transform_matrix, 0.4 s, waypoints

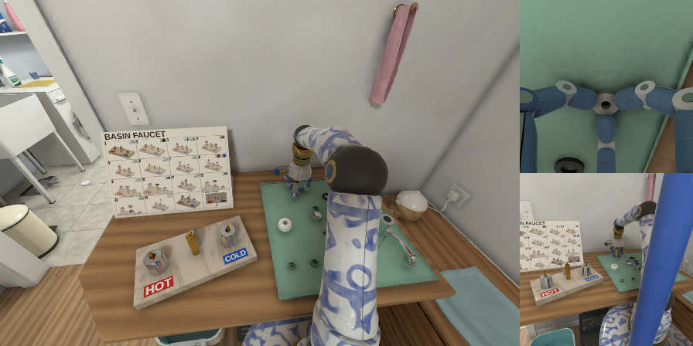R 577 -87 11, 0 0 -100, 89 -46 1, 19, tips 0 -18 133, 15 8 133, -15 9 132. Base. Camera 25 139 570, 77 -11 -62, -14 -99 0
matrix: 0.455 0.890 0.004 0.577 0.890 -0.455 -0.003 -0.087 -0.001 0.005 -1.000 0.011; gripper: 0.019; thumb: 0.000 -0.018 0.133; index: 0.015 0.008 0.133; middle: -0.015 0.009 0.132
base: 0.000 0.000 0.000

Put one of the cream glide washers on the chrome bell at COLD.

matrix: 0.455 0.890 0.002 0.501 0.890 -0.455 0.005 0.017 0.005 -0.001 -1.000 0.072; gripper: 0.004; thumb: 0.000 -0.015 0.130; index: 0.009 0.006 0.129; middle: -0.009 0.005 0.129
